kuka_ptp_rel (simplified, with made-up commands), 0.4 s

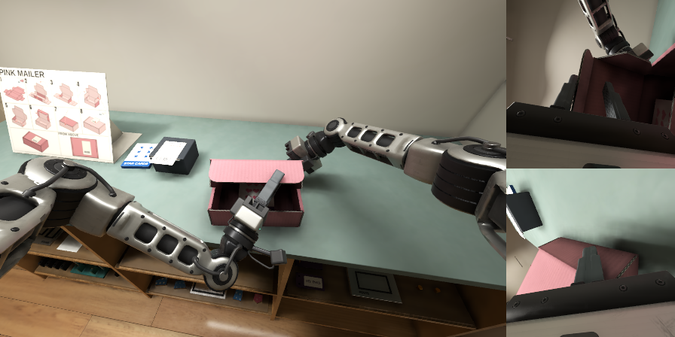R joints 73 21 -95 44 136 -60 2, 580 -74 847, 0 71 -70, 0 -70 -71, 0. L joints 70 18 -127 107 -63 -85 24, 428 -48 969, 77 -54 33, 39 -1 -92, 42. Torso joints 419. Base. Head 0 44. Camera 123 1 1296, 72 1 -69, 1 -100 0

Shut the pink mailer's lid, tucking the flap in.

R: PTP_REL {A1 -0.13, A2 -0.16, A3 0.05, A4 -0.37, A5 0.05, A6 -0.10, A7 -0.21}
L: PTP_REL {A1 -1.10, A2 4.50, A3 7.38, A4 18.38, A5 16.74, A6 1.96, A7 -9.34}
L: GRIP(45.0)
SET_torso({t1 0.8})
